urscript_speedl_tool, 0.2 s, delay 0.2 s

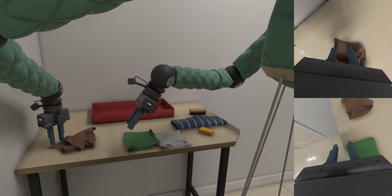R -60 301 699, -56 82 -12, -15 5 99, 32. L -362 390 748, 0 100 0, 49 0 87, 31. Base. Camera 417, 0 28 96, 100 0 0

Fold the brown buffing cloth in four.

speedl(in_tool([0.000, 0.000, 0.000, 0.00, 0.00, 0.00]), a=5) # right
rq_move(181) # right
speedl(in_tool([-0.002, 0.000, 0.021, 0.00, 0.00, 0.00]), a=5) # left
rq_move(184) # left
set_base([0.000, 0.000, 0.00])
